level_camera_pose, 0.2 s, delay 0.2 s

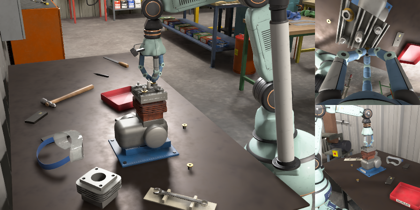R -19 444 1227, 0 100 0, -29 0 96, 7, tips 0 -12 146, 9 5 145, -12 5 146. Base. Camera 711, 0 41 91, 100 0 0
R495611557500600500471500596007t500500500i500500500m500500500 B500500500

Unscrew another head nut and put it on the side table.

R495611557500600500405500531006t500518489i480488485m524488483
